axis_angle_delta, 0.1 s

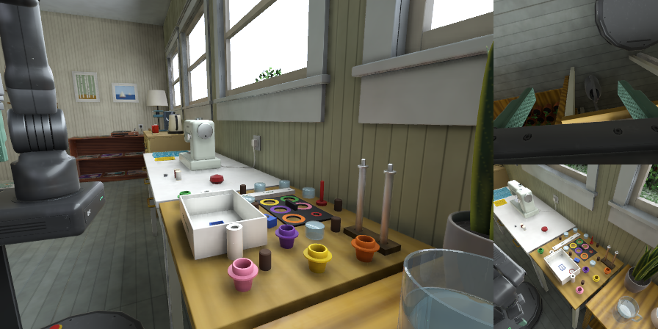R 159 -438 251, 0 0 -100, 0 100 0, 110. Base. Camera 401 -827 298, 28 94 -19, 96 -29 -1

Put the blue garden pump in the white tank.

position: 0.0 0.0 0.0; rotation: -0.96 0.26 -0.07 0.1
base: 1.7 -5.9 6.1
